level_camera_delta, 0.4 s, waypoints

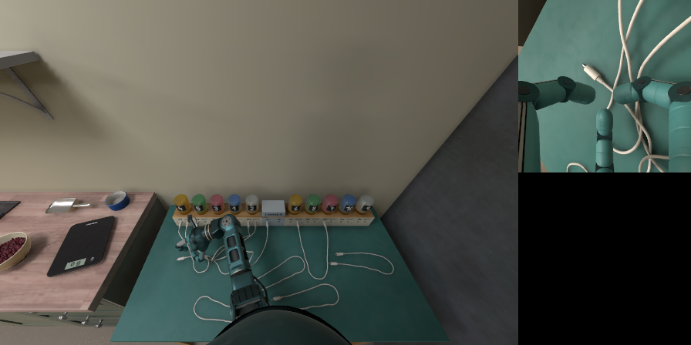R -291 750 323, -54 84 -6, 81 54 21, 22, tips 0 -20 136, 16 10 137, -17 10 136. Base. Head 17 43. Camera 801, 0 68 73, 100 0 0

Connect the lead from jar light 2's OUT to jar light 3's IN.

R479510492491501504501t500500500i500500500m500500500 E499500
